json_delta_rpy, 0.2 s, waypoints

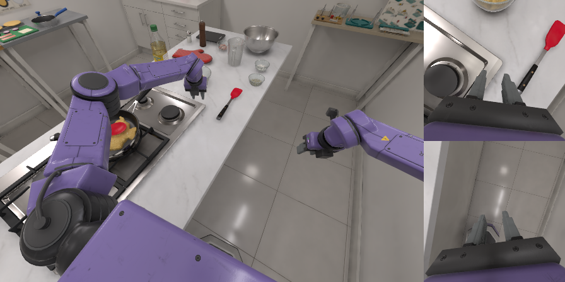R 556 -142 1046, 31 11 -95, 34 -94 0, 36. L 690 370 1020, 34 12 -93, 35 -94 0, 36. Base. Head 25 54. Camera 121 31 1546, 53 25 -81, 42 -91 0

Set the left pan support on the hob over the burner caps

{"right": {"position": {"x": -3.1, "y": 0.0, "z": 1.8}, "rotation": {"roll": 0.0, "pitch": -0.2, "yaw": 0.0}}, "left": {"position": {"x": -2.9, "y": -0.2, "z": 2.3}, "rotation": {"roll": 0.0, "pitch": -0.2, "yaw": 0.0}}, "base": {"forward": -25.9, "left": 0.0, "turn_left": -0.2}}
